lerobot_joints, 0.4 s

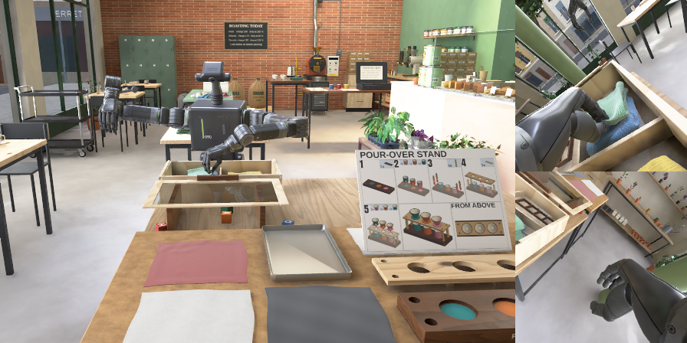R joints 122 72 -78 100 -88 85 -163, 502 -368 1054, 0 1 -100, 98 22 0, 36, tips 15 21 124, 21 72 125, 4 72 125, -13 73 122, -28 75 109. L joints 102 47 -93 97 123 -45 -42, 524 76 886, 5 -25 -97, -19 95 -26, 0, tips 15 -37 124, 22 -50 126, 5 -49 125, -13 -47 121, -28 -49 109. Torso joints 175. Base. Camera 2371 583 1391, -95 -15 -26, -16 99 0
{"right_j1.pos": 121.7, "right_j2.pos": 71.7, "right_j3.pos": -78.4, "right_j4.pos": 99.8, "right_j5.pos": -88.0, "right_j6.pos": 84.6, "right_j7.pos": -162.7, "right_grip.pos": 38, "right_thumb_x.pos": 15.0, "right_thumb_y.pos": 21.0, "right_thumb_z.pos": 124.0, "right_index_x.pos": 20.8, "right_index_y.pos": 72.3, "right_index_z.pos": 125.3, "right_middle_x.pos": 4.1, "right_middle_y.pos": 72.5, "right_middle_z.pos": 125.1, "right_ring_x.pos": -12.8, "right_ring_y.pos": 72.8, "right_ring_z.pos": 121.7, "right_little_x.pos": -27.5, "right_little_y.pos": 74.8, "right_little_z.pos": 108.9, "left_j1.pos": 102.3, "left_j2.pos": 46.8, "left_j3.pos": -92.6, "left_j4.pos": 97.1, "left_j5.pos": 123.4, "left_j6.pos": -45.1, "left_j7.pos": -42.1, "left_grip.pos": 0, "left_thumb_x.pos": 14.8, "left_thumb_y.pos": -36.9, "left_thumb_z.pos": 123.6, "left_index_x.pos": 21.5, "left_index_y.pos": -49.9, "left_index_z.pos": 125.6, "left_middle_x.pos": 4.9, "left_middle_y.pos": -48.6, "left_middle_z.pos": 125.2, "left_ring_x.pos": -12.6, "left_ring_y.pos": -47.0, "left_ring_z.pos": 121.5, "left_little_x.pos": -27.8, "left_little_y.pos": -48.7, "left_little_z.pos": 109.4, "t1.pos": 175.0, "forward.pos": 0.0, "left.pos": 0.0, "turn_left.pos": 0.0}

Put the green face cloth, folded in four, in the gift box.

{"right_j1.pos": 121.7, "right_j2.pos": 71.7, "right_j3.pos": -78.4, "right_j4.pos": 99.8, "right_j5.pos": -88.1, "right_j6.pos": 84.6, "right_j7.pos": -162.7, "right_grip.pos": 38, "right_thumb_x.pos": 15.1, "right_thumb_y.pos": 20.8, "right_thumb_z.pos": 124.0, "right_index_x.pos": 20.8, "right_index_y.pos": 72.6, "right_index_z.pos": 125.3, "right_middle_x.pos": 4.1, "right_middle_y.pos": 72.5, "right_middle_z.pos": 125.1, "right_ring_x.pos": -12.8, "right_ring_y.pos": 72.9, "right_ring_z.pos": 121.7, "right_little_x.pos": -27.5, "right_little_y.pos": 75.0, "right_little_z.pos": 108.9, "left_j1.pos": 101.4, "left_j2.pos": 48.0, "left_j3.pos": -92.1, "left_j4.pos": 97.4, "left_j5.pos": 123.6, "left_j6.pos": -45.6, "left_j7.pos": -43.3, "left_grip.pos": 0, "left_thumb_x.pos": 20.2, "left_thumb_y.pos": -75.9, "left_thumb_z.pos": 101.5, "left_index_x.pos": 17.6, "left_index_y.pos": -24.7, "left_index_z.pos": 112.1, "left_middle_x.pos": 5.2, "left_middle_y.pos": -36.7, "left_middle_z.pos": 119.0, "left_ring_x.pos": -12.6, "left_ring_y.pos": -46.9, "left_ring_z.pos": 121.5, "left_little_x.pos": -27.7, "left_little_y.pos": -48.7, "left_little_z.pos": 109.4, "t1.pos": 175.0, "forward.pos": 0.0, "left.pos": -0.1, "turn_left.pos": 0.0}
